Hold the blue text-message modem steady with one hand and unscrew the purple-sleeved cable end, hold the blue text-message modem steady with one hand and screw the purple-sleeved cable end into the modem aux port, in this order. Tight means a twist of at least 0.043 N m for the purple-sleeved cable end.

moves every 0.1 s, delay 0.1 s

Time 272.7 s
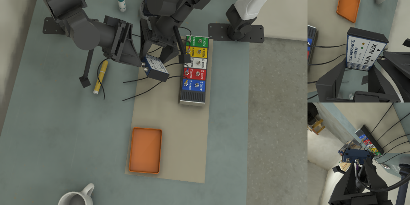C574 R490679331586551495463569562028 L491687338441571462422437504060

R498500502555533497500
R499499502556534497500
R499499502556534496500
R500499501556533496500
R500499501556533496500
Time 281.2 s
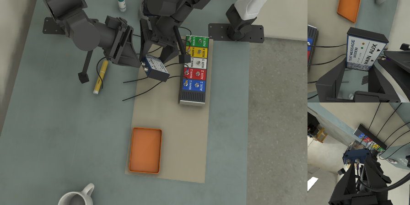C574 R490679331586551494477549584027 L491687338441571462422437504060

R498499501556533497500
R499500501557534497500
R500499501556534496500
R501499502556533496500
R501499501556533496500
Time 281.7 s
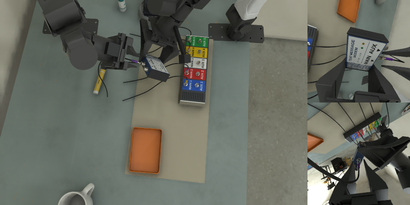C574 R489679331586551494526467591027 L491687338441571462422437504060

R502499500555533496500
R502498500555533496500
R502500500556533497500
R502501499556533497495
R501502499556533496500
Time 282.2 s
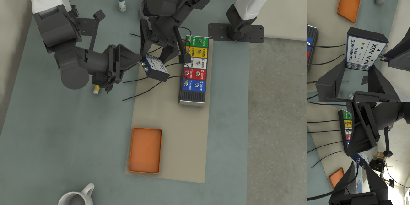C574 R490678332586551494551414502027 L491687338441571462422437504060

R500501499552531496500
R500499500534520497500
R500497500514509498500
R500498500502502499500
hold
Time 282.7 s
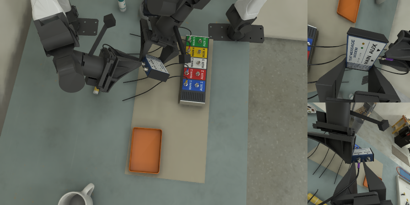C574 R491678331586552494533438429022 L491687338441571462422437504060

hold
hold
hold
hold
hold
